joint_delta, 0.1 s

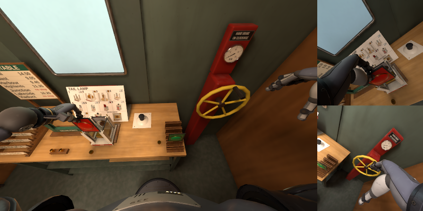R joints -20 77 70 132 93 -104 30, 330 -400 532, 0 0 -100, 100 0 0, 96, tips 15 -12 123, 21 106 124, 4 106 125, -13 107 122, -28 104 102. L joints 56 97 -69 131 52 -46 51, 434 381 323, 8 0 -100, -100 1 -8, 0, tips 15 -40 124, 24 -53 126, 6 -54 125, -10 -43 56, -22 -41 51. Torso joints 882. Base. Camera 127 -3 769, 65 -3 -76, -5 -100 0

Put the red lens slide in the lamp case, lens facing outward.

R500499500500500500500500t500500500i500500500 L500497502495499488510500t502481493i498511495m499509496r500500500l500500500 B500500500
